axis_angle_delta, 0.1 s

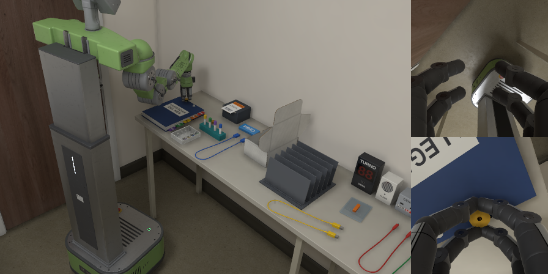R 637 -9 51, 0 0 -100, 64 77 0, 0, tips 19 -6 146, 18 3 145, -18 6 146, -18 -3 144. L 328 446 68, 0 0 -100, 53 -85 0, 33, tips 18 25 147, 18 -25 147, -18 -25 147, -18 25 147. Base. Camera -1046 -1337 1198, 68 48 -55, 59 -81 2

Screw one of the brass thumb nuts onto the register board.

right position: 0.0 0.0 -0.1; rotation: 0.00 0.00 -1.00 30.0; gripper: 0.0; thumb: -0.1 2.6 -1.6; index: 0.0 -3.3 -2.3; middle: 0.0 -3.5 -2.4; ring: 0.0 3.2 -2.3
left gripper: 3.4; index: 0.0 0.0 0.0; middle: 0.0 0.0 0.0; ring: 0.0 0.0 0.0
base: 0.0 0.0 0.0
